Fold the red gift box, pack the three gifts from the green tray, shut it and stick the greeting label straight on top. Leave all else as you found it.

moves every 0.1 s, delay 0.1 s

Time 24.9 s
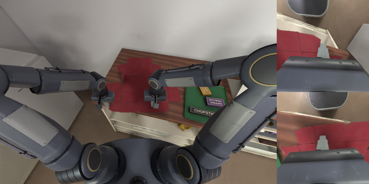C555 R517646332500600499400500501000e565537296 L449649333500600500400500501000e415537286 E500555

L506500499
L507496499
L505490499
L504484499
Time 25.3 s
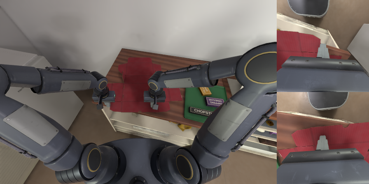C555 R517647332500600500400500501000e564537296 L451648333500600500400500501000e415537286 E500555

L505481499
L508481499
L511481500
L515483499
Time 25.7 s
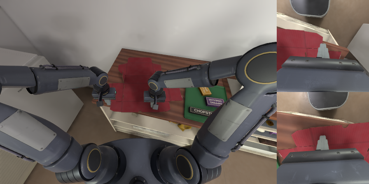C555 R517647332500600500400500501000e564537296 L453640333500600500400500501000e416535282 E500555

L517487499
L522495499
L527502499
L528503499
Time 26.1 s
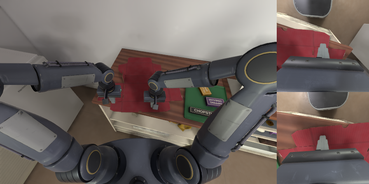C555 R517647332500600500400500501000e564537296 L461636333500600500400500501000e418535283 E500555

L527502499
L524505498
L523510498
L519515499
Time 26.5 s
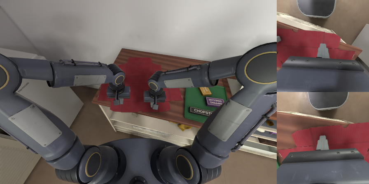C555 R517647332500600500400500501000e564537296 L473639332500600500400500501000e422536290 E500555

L514517500
L509518499
L504516499
L501510499
